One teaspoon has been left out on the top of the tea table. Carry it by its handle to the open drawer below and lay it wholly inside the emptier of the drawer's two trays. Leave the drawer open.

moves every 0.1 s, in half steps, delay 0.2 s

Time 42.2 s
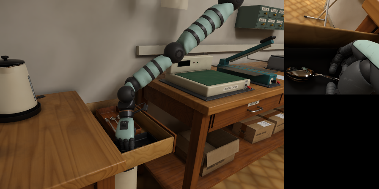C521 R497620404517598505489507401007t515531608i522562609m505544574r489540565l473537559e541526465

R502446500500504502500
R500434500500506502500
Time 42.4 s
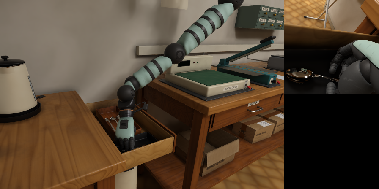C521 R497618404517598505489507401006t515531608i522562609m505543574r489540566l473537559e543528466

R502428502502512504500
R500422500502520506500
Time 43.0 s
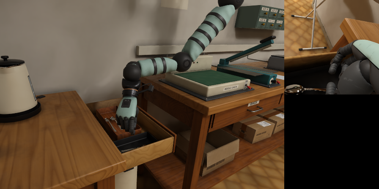C521 R497596404512599505475508404006t515531608i522562609m505543574r489540566l473537559e553538470

hold
R498500498
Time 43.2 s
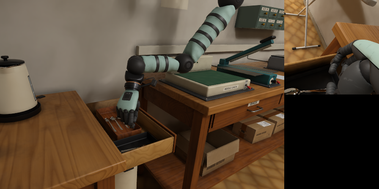C521 R497590404509599504468507405006t515531608i522562609m505543574r489540566l473537559e555540470

hold
hold
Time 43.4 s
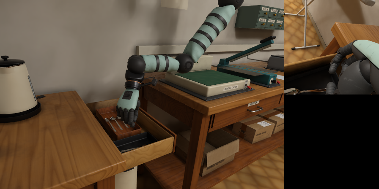C521 R497589404509599504468507406006t515531608i522562609m505543574r489540566l473537559e555540470

hold
hold
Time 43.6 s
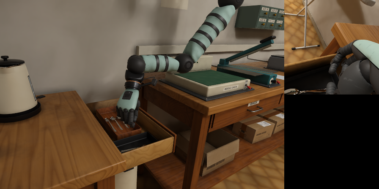C521 R497590404509599504468507406006t515531608i522562609m505543574r489540566l473537559e555539470

hold
hold
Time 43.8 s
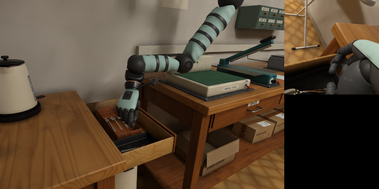C521 R497590404509599504468507406006t515531608i522562609m505543574r489540566l473537559e555539470

hold
hold
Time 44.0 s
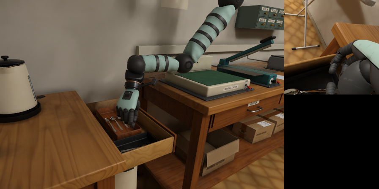C521 R497590404509599504468507406006t515531608i522562609m505543574r489540566l473537559e555539470

hold
hold
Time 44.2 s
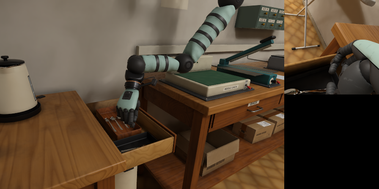C521 R497590404509599504468507406006t515531608i522562609m505543574r489540566l473537559e555539470

done
